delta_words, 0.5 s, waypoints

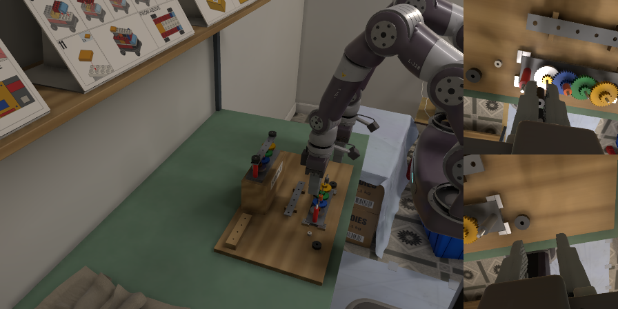R 344 667 1031, 0 100 0, 39 0 92, 35. L 230 664 852, -1 100 0, 39 1 92, 11. Base. Camera 789, 0 54 84, 100 1 0

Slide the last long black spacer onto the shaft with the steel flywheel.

R right 0 L right 13 down 3 away 10 tipright 1 close 10
